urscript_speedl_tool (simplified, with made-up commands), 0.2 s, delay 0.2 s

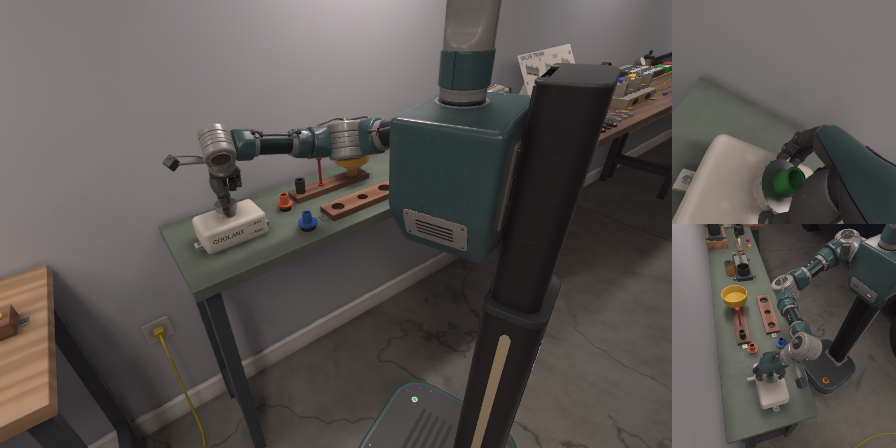R -317 467 850, 1 100 0, -34 0 94, 55, tips 17 11 124, 24 81 125, 6 81 125, -10 43 56, -22 41 51. Base. Camera 1389, -3 54 84, 100 6 0

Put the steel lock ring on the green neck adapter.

speedl(in_tool([-0.004, 0.002, -0.001, -0.04, 0.00, -1.96]), a=5)
rq_move(79)
set_thumb([0.000, 0.000, 0.000])
set_index([0.000, -0.007, 0.000])
set_middle([0.000, -0.005, 0.000])
set_ring([0.000, -0.012, 0.007])
set_little([0.004, -0.005, 0.013])
set_base([0.000, 0.000, 0.00])
